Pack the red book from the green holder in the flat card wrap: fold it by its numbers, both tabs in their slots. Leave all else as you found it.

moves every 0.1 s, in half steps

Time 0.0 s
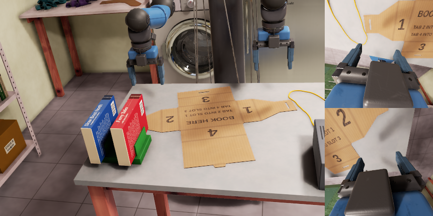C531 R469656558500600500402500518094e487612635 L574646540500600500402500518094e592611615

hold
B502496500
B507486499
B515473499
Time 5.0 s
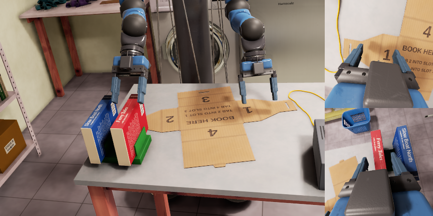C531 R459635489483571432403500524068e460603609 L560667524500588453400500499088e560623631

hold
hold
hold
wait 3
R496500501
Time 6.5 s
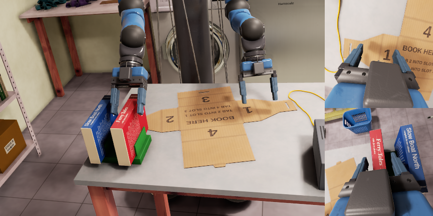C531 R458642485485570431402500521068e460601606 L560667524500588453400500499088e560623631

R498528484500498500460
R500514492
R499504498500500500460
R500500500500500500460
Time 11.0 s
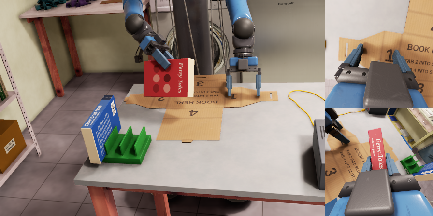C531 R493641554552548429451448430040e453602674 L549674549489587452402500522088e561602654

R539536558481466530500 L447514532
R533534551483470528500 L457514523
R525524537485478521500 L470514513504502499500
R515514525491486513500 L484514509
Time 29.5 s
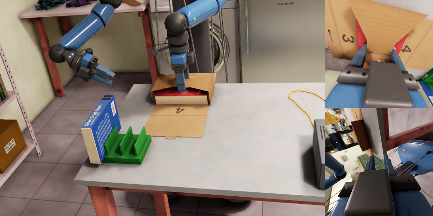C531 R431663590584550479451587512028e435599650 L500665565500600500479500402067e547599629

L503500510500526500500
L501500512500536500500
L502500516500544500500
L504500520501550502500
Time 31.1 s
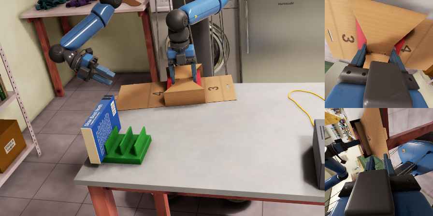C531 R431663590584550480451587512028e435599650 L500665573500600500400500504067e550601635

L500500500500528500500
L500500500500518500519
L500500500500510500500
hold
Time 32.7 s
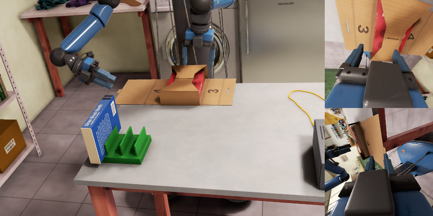C531 R431667590584550480451587512028e434598648 L514652577487599503404487524085e559602645

R501510502 L601508526508498537500
R500512500 L596516525506498538460
R499514498 L594528523505498540460
R500514500 L593538521505496540460
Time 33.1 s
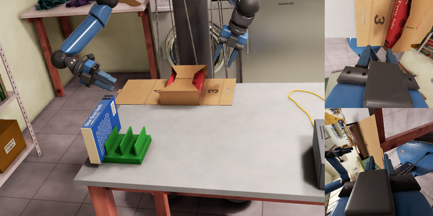C531 R431670590584550480451587512028e432597647 L539656583454588509414453520046e560602657

R500512500 L588540519504496536500
R499510498 L582536516503498532500
R502506499 L563528511503498524500
R502504499 L541518507502498516500
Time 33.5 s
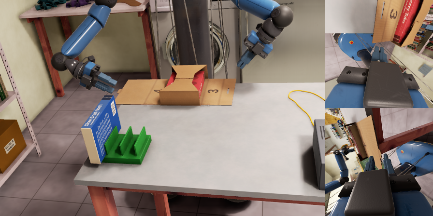C531 R432672590584550480451587512028e431597646 L554663586435575509426435517003e558602652

L519508503
L505502503
L500500500500500500500
L500500500500500500500
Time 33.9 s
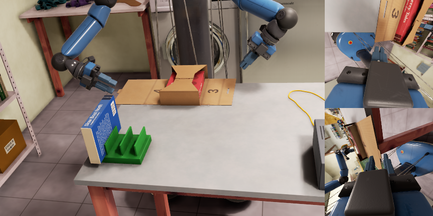C531 R431672590584550480451587512028e431596646 L556664586433574509428433517003e558602650

L500502500
R506504498 L500512500
R510506497 L500526500
R513510496 L500546500
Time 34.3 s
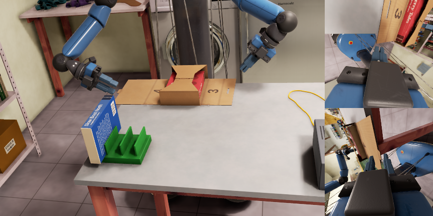C531 R433673589584550479451586512028e431596645 L556668586434574509428433517003e559602649

R518512497502500499472 L498560499
R515510496 L494560500
R510506497 L488552503
R504502499 L481530505500502500500
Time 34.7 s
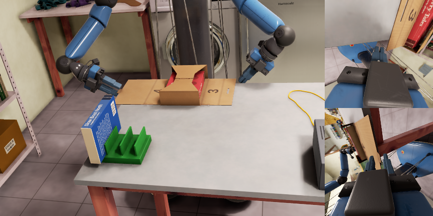C531 R436675589584550480451586512019e431596644 L554680586433574509428433517003e561602646

L473502506502502499500
R500500500499500502500 L471472506502502501500
R500500500502500508500 L472448504504502501523
R504498501506500521500 L463434496
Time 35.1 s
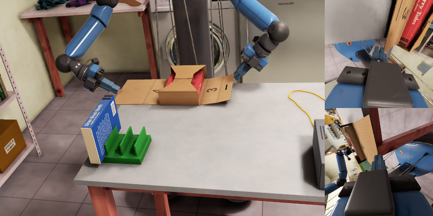C531 R435675588582555481447584513001e432597645 L548673587434574512428433517003e559602649

R509498502508500535500 L455430488502502501500
R509494502512500549500 L450438477
R508490500514498558500 L446450470
R508490500516498564500 L442464471
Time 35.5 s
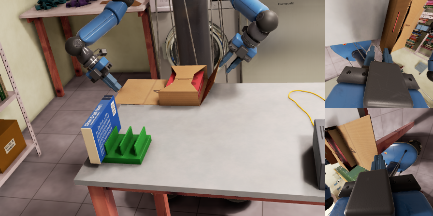C531 R436673588554583487419555520001e447601657 L536660582434574513428432517026e559602651

R506492500517498568500 L439476476500502500500
R504496501517498568500 L444486485501502496500
R504498501519498567500 L452496493502502493500
R504498501519496567500 L461502501500502494500
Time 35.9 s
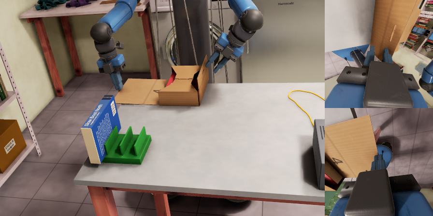C531 R437673588504600499403504525001e454602665 L525658579437576515426435518026e560602649

R504498501517496568500 L468508503499500496500
R506498500515496562500 L474512505499500498500
R508498498513496554500 L481516505
R506500498507496531500 L487518504
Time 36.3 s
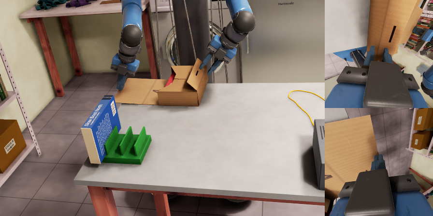C531 R437672588460591510412459523001e454602661 L520660580438577515425436518026e560602650

R504500499501496502540 L490520503
R500502500493496467540 L496518501
R500504500486496437540 L500514500501498502500
R499506502483498424540 L506510498502498506500
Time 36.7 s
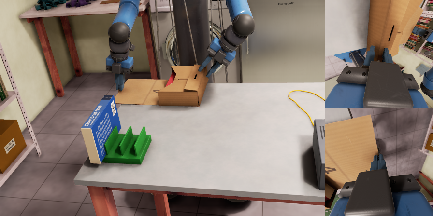C531 R437673588482598504405482524003e454602664 L519662580437576515426435518026e560602649

R499508502482498420540 L512510497503500510500
R498504499483498424528 L515510496503500510500
R497502497484500430500 L512508497503500510500
R497502497484500436500 L508508498
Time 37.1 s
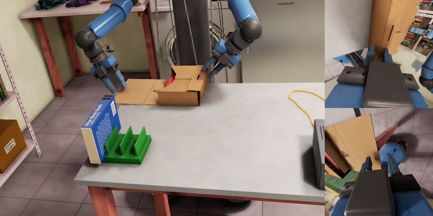C531 R436674589544589490414546521046e451602662 L521663580430570517433428517026e560602647

R498500499486500444500
R504500499489500453500
R510502497492500463500
R521504494493500475500 L502506499500498500500
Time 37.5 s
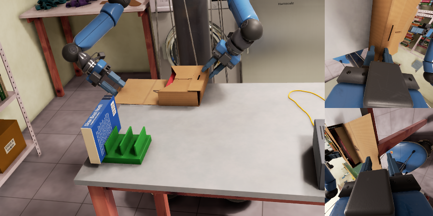C531 R437675588571568483434573516046e443601654 L522663580430570517433428517026e560602647

R531504491496500487500
R533490493498500494500
R531468493499500496500
R529438492501500496500
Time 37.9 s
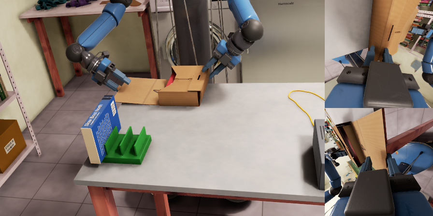C531 R444670587574564482438577515046e445601655 L522663579430569517433428516026e560602647

R529412492501500496500
R537400490498500494500
R547398489498498492500
R560404485497498490500
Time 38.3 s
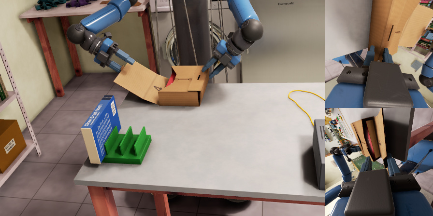C531 R453648585577561482440579514046e450602661 L522663579430569517433428516026e560602647

R572412482497500490500
R584426480499500490500
R593438478499500490500
R599454476497500490500
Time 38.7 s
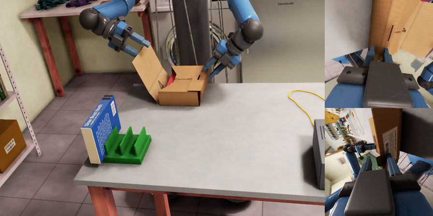C531 R472633580581556481445583513046e453602665 L522663579430569517433428516026e560602647

R604470473
R604490473499500498500
R604508473501500504500
R595528475503500510500
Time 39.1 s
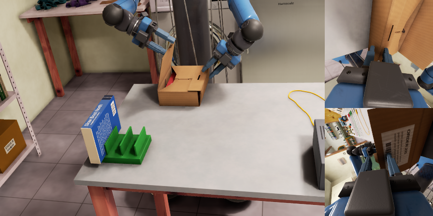C531 R495632575580557482444582513046e454602665 L522663579430569517433428516026e560602647

R581542479502500516500
R564552484503502518500
R550556486505502517500
R535554490505500517500
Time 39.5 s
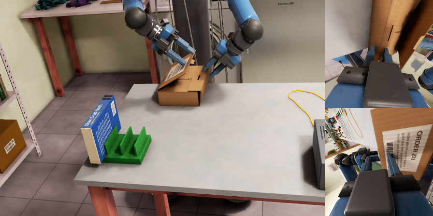C531 R508644571571568483434573516046e455602661 L522663579430569517433428516026e560602647

R521548494502500516500
R510538497503500512500
R502524499502500508500
R499512498
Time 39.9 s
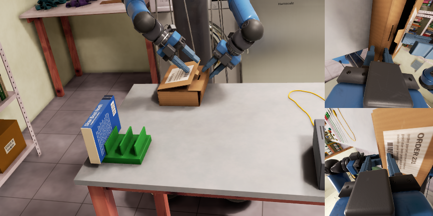C531 R510650571566574484428568517046e456602658 L522663579430569517433428516026e560602647

hold
hold
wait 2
R498504499 L500504500
R496506499 L498504501
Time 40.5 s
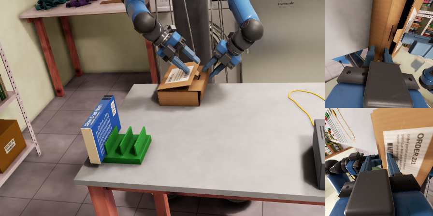C531 R510651571566574484428568517046e456602658 L522663579430569517433428516026e560602647

R496508501 L496504501
R498510501 L496504501
R498510501 L496504501
R500506500
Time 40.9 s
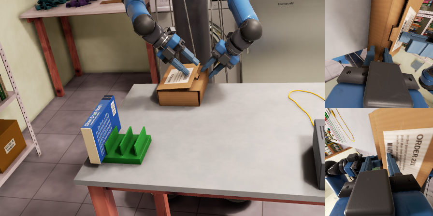C531 R509653571566574484428568517046e456602658 L521663580430569517433428516026e560602647

R500504500 L498504501
R502504499 L496504501
L494504502
R502504499 L494504502
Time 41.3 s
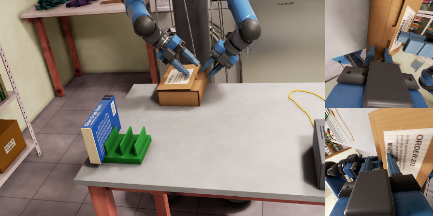C531 R510653571566574484428568517046e456602658 L520663580430569517433428516026e560602647

R502504499 L496504501
R500506500 L496504501
hold
R499504498
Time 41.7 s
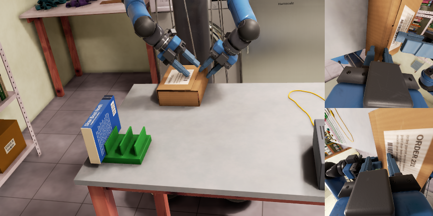C531 R510654571566574484428568517046e456602658 L519663580430569517433428516026e560602647

hold
hold
hold
R498502492 L498504494
R495502483 L496504485
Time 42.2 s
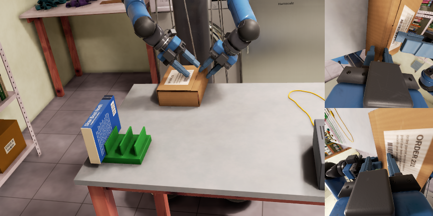C531 R510654570566574484428568517046e456602657 L519663579430569517433428516026e560602647

R491504467 L491504469
R488504458 L491506459
R490504457 L492506458
R491502461 L494504462
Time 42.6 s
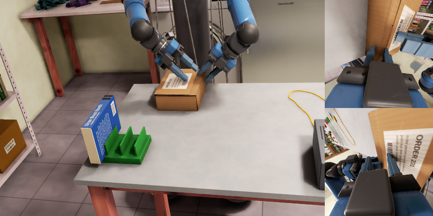C531 R508654563566573484429568517045e457601650 L517663572430569517433428516026e560602639

R490498474 L499500473
R490492488 L508496485
R483478499 L523484492
R473464506500500500540 L537472490499500498540
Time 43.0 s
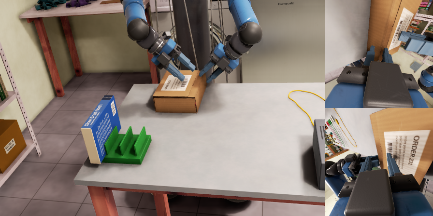C531 R504651560566574484428568518046e457600648 L519660568430569517432428516026e560602636

R452458514500500500540 L554468487499500498540
R435458518500500500540 L566468483500500500540
R424460519500500500540 L562472485500500500540
R422466518500500500528 L551480488500502500540
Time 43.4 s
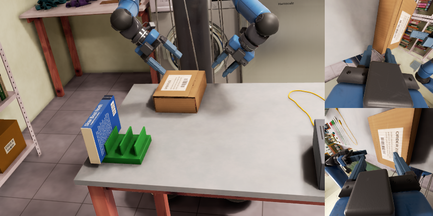C531 R490642564566574484428568518086e454601653 L533654565430570516432428516047e562601633

R438476515 L531490491500502500540
R460484511 L513496496500500500539
R481492505
hold
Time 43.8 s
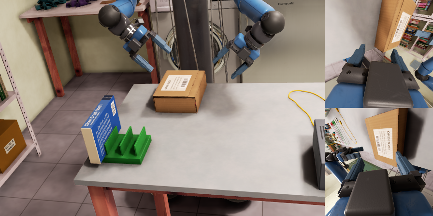C531 R482639566566574484429568517094e453601654 L536653564430570517432428517077e563601632

hold
hold
hold
hold
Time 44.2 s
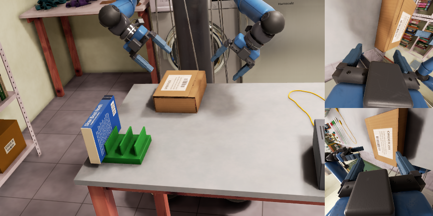C531 R482639566566574484428568517094e453601654 L536653564430570517432428516093e563601632

hold
hold
hold
hold
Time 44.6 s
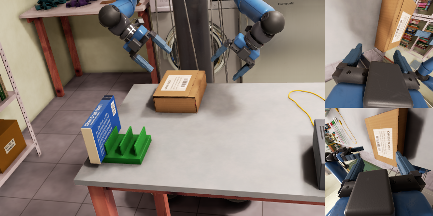C531 R482639566566574484428568517094e453601654 L535653564430570517432428517093e563601632

done
